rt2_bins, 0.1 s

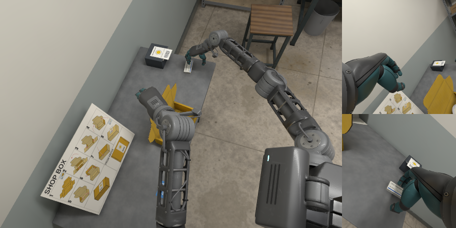R 585 -703 876, 0 0 -100, 99 13 0, 64, tips 15 7 125, 21 86 126, 4 86 125, -13 87 122. L 596 -203 1267, 36 -25 -90, -73 52 -44, 22, tips 15 -28 124, 21 -65 125, 4 -65 125, -12 -65 121. Base. Camera 347 133 1973, 22 -40 -89, -94 -34 -8

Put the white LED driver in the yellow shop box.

0 128 128 128 128 128 128 84 128 128 128 128 128 128 128 128 128 128 128 128 128 128 128 128 128 128 197 128 128 128 128 128 128 128 128 128 128 128 128 134 128 128
